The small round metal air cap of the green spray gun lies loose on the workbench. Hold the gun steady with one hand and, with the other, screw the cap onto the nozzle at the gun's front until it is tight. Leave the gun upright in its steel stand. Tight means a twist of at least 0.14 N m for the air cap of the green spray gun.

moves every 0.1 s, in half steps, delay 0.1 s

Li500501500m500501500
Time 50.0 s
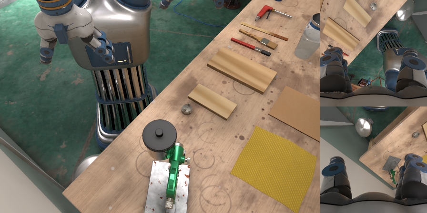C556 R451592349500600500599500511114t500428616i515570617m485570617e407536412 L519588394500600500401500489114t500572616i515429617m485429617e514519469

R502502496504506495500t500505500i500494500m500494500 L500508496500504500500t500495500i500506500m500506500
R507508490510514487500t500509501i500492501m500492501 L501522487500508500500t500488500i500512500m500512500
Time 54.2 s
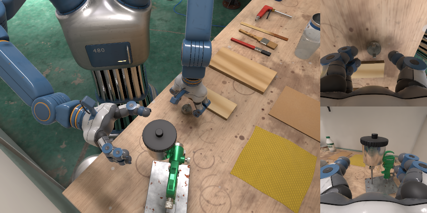C556 R483619313594496465465504406093t500441616i515557617m485557617e383595387 L521660363500600500422500562056t500540615i515461617m485461617e521552419

R556496483t500504500i500495500m500495500 L497530503t500496500i500504500m500504500
R541498486t500504500i500495500m500495500 L497520501t500496500i500504500m500504500
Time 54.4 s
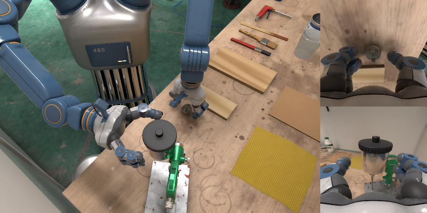C556 R490619311594496465466504406089t500443616i515554617m485554617e390596386 L520665363500600500422500562051t500538616i515464617m485464617e522554418

R526496490t500504500i500494500m500494500 L497512501t500496500i500504500m500504500
R516498494t500504500i500494500m500494500 L500506500t500496500i500504500m500504500
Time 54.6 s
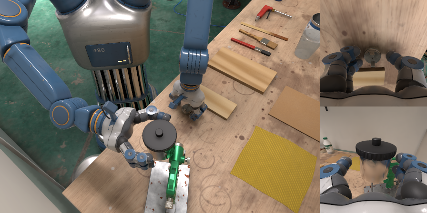C556 R494618309594495465466504406084t500445616i515552617m485552617e396597386 L520667363500600500422500562047t500536615i515466617m485466617e522556417

Rt500504500i500495500m500495500 Lt500496500i500504500m500504500
Rt500504500i500495500m500495500 Lt500496500i500504500m500504500
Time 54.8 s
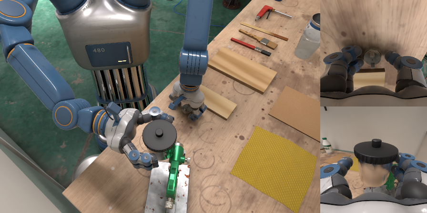C556 R496618309594496465465504406079t500447616i515548617m485548617e399597386 L520667363500600500422500562043t500533615i515468617m485468617e522556416

R500498500501500498500t500505500i500495500m500495500 Lt500496500i500504500m500504500
Rt500505500i500495500m500495500 Lt500496500i500504500m500504500
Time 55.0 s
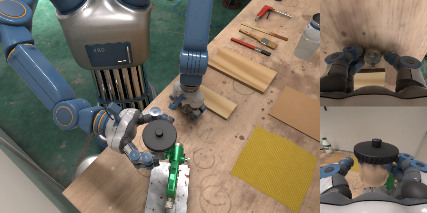C556 R496618309594495465465505406073t500450616i515545617m485545617e399597386 L520667363500600500422500562038t500531615i515470617m485470617e522556416

Rt500505500i500495500m500495500 Lt500496500i500504500m500504500
R499498502t500505500i500495500m500495500 Lt500496500i500504500m500504500
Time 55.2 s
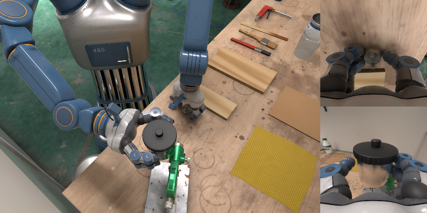C556 R496618309594495465465505406068t500453616i515543617m485543617e399597386 L520667363500600500422500562034t500529615i515472617m485472617e522556416

Rt500505500i500500501m500500501 Lt500496500i500504500m500504500
Rt500505500i500501500m500501500 Lt500496500i500504500m500504500
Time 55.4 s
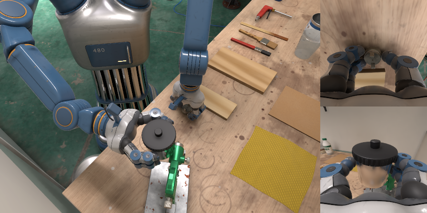C556 R496618309594495465465505406065t500454616i515542617m485542617e399597386 L520667363500600500422500562031t500527616i515474617m485474617e522556416

Rt500505500 Lt500501500i500504500m500499500
Rt500505500 Li500505500m500499500
